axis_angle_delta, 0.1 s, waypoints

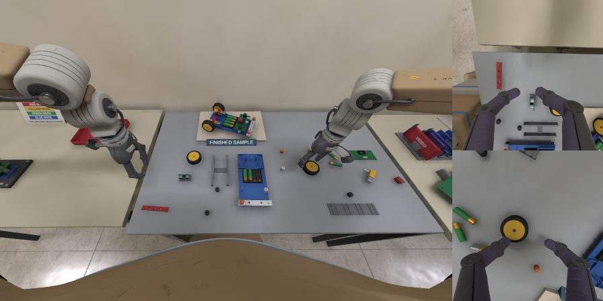R 400 -323 867, -1 1 -100, -38 92 1, 58, tips 0 -38 146, 0 37 146. L 338 268 935, 1 0 -100, 100 7 1, 26, tips 0 22 146, 0 -21 147. Base. Head 0 54. Camera 94 0 1373, 58 0 -81, 0 -100 0

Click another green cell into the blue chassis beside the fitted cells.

right position: 0.9 -5.4 -0.4; rotation: -0.03 -0.02 -1.00 18.5; gripper: 5.8; thumb: 0.0 0.0 0.0; index: 0.0 0.0 0.0
left position: 0.0 0.1 0.0; gripper: 2.5; thumb: 0.0 0.0 0.1; index: 0.0 0.0 0.0
base: 0.0 0.0 0.0
head: 0.1 0.0
